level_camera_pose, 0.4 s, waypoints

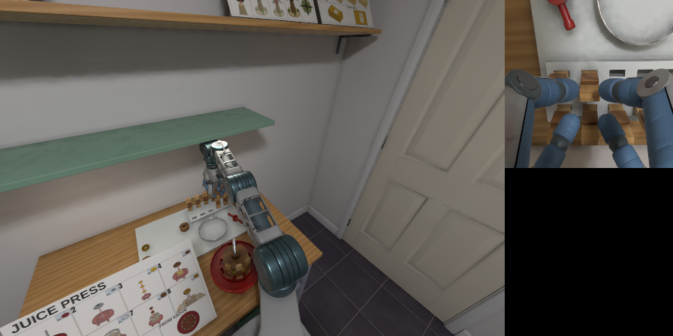R -189 639 729, 1 100 -2, -98 2 22, 34, tips 0 -26 157, 26 0 157, 0 27 157, -26 0 157. Base. Camera 781, 0 56 83, 100 0 0
R453660432501600498402502522034t500500500i500500500m500500500r500500500 B500500500

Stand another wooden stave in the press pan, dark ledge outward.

R452666433500600500402500521034i501500500m500501500
